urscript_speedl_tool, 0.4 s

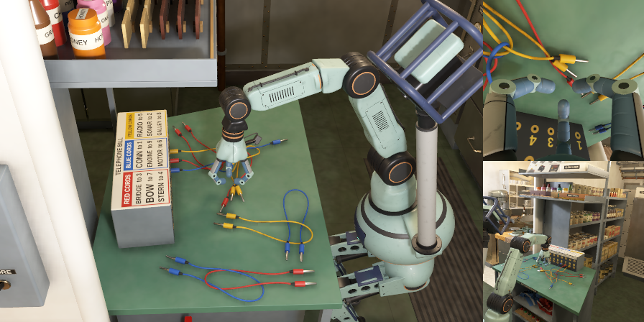R -17 1055 1138, -5 99 -12, 10 -12 -99, 28, tips 0 -22 133, 19 11 132, -19 11 132. Base. Camera 1112, 1 65 76, 100 -2 0

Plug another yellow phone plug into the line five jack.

speedl(in_tool([0.025, -0.099, 0.035, 0.17, 0.07, 0.29]), a=5)
rq_move(227)
set_thumb([0.000, 0.006, -0.003])
set_index([-0.012, -0.007, -0.004])
set_middle([0.013, -0.008, -0.004])
set_base([0.000, 0.000, 0.000])
